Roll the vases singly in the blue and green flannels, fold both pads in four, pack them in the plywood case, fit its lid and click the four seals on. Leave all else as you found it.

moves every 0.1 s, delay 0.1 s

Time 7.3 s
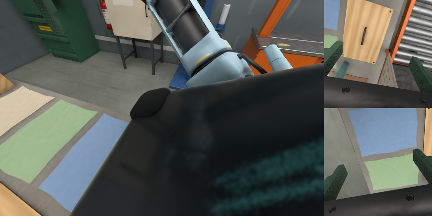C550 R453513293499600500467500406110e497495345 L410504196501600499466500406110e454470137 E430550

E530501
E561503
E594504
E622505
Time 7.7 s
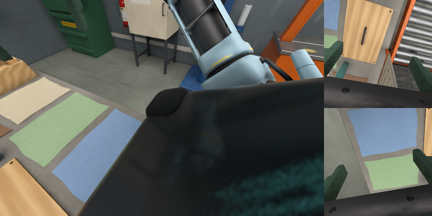C550 R463513300499600500452500412110e515495345 L406504212501600499452500412110e440470146 E439550

E641506
E648506
E643506
E628505
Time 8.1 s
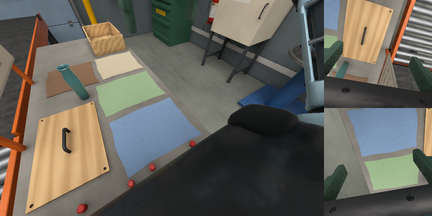C552 R510512311500600501411500455110e578494318 L412504270500600499411500455110e403469197 E474552

E603505
E569503
hold
hold
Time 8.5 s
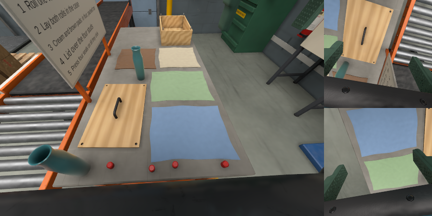C553 R542512301500600501400500496110e607494279 L437503305500600499400500497110e398469242 E498553

hold
hold
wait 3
B500499500
B499497500
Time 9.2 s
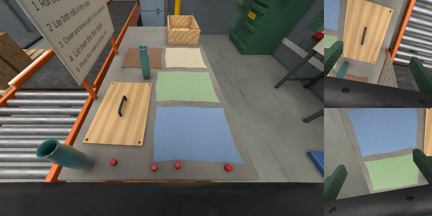C553 R545512300500600501400500499110e609494276 L439503307500600499400500500110e399469246 E500553

B498493500
B497489500
B496485500
B495482500
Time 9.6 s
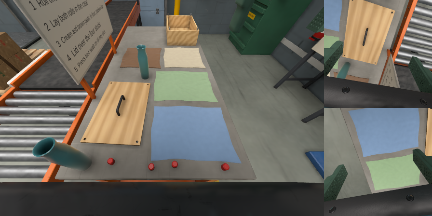C553 R545512300500600501400500499110e609494276 L439503307500600499400500500110e399469246 E500553

B494479500
B493476500
B492473500
B491471500
